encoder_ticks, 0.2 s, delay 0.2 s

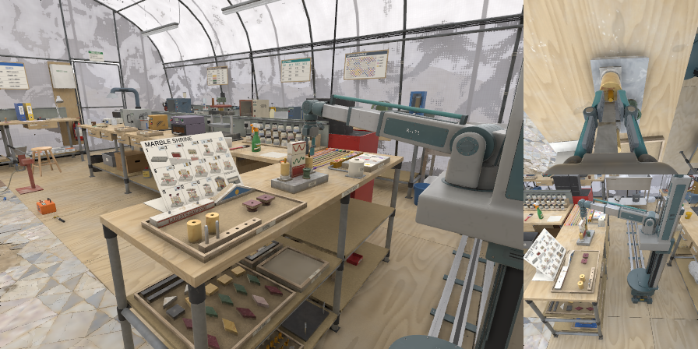R joints 13 97 132 132 0 -97 -98, 751 -161 1012, 0 0 -100, -100 8 0, 22. Torso joints 661. Base. Camera -16 1086 1294, 64 -72 -27, -75 -66 0
2195,3152,132,132,2046,947,929,22,661,0,0,2048

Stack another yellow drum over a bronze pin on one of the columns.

2183,3225,137,137,2046,874,935,56,661,0,0,2048
